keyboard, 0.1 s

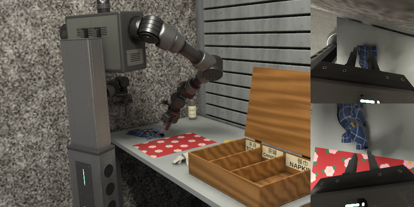R 24 582 2018, -38 87 33, 65 0 76, 30. L -223 523 2183, 0 100 0, 87 0 49, 28. Base. Camera 639, -1 21 98, 100 6 0

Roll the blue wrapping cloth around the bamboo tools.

R> a4 r1 s1 k1 e1
